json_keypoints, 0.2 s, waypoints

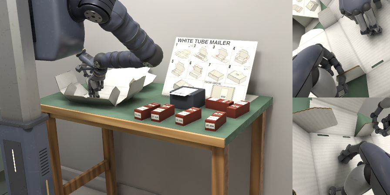R 458 90 817, 0 1 -100, 63 77 1, 60, tips 15 9 124, 24 84 125, 6 84 125, -10 40 66, -22 39 59. L 592 192 868, 17 8 -98, -5 100 7, 0, tips 18 -34 107, 20 -48 107, 7 -44 64, -10 -41 57, -22 -41 52. Base. Camera -1079 -984 1355, 85 44 -28, 45 -89 -4
{"right": {"points": [457.9, 89.3, 936.9, 432.8, 58.9, 816.7, 483.7, 121.0, 817.2], "thumb": [14.8, 8.8, 124.1], "index": [23.7, 83.9, 125.3], "middle": [6.1, 84.1, 124.9], "ring": [-9.8, 40.0, 66.0], "little": [-21.6, 38.6, 59.1]}, "left": {"points": [572.1, 183.0, 985.6, 591.6, 202.1, 868.3, 592.6, 182.2, 866.9], "thumb": [17.7, -34.0, 106.9], "index": [19.6, -48.1, 107.2], "middle": [6.9, -43.8, 64.0], "ring": [-9.5, -41.2, 56.9], "little": [-21.5, -41.2, 51.6]}, "base": [0.0, 0.0, 0.000]}

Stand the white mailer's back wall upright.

{"right": {"points": [455.7, 85.4, 921.0, 430.3, 54.6, 800.9, 481.3, 116.4, 801.0], "thumb": [15.2, 9.3, 125.0], "index": [23.6, 84.5, 125.9], "middle": [6.3, 84.5, 125.6], "ring": [-10.6, 40.1, 66.0], "little": [-21.5, 38.6, 59.1]}, "left": {"points": [533.1, 185.9, 984.9, 560.7, 205.3, 869.4, 561.9, 185.4, 868.0], "thumb": [19.2, -46.2, 99.3], "index": [24.0, -33.4, 94.7], "middle": [6.9, -44.6, 63.1], "ring": [-10.7, -42.1, 56.2], "little": [-21.6, -42.2, 50.6]}, "base": [0.0, 0.0, 0.001]}
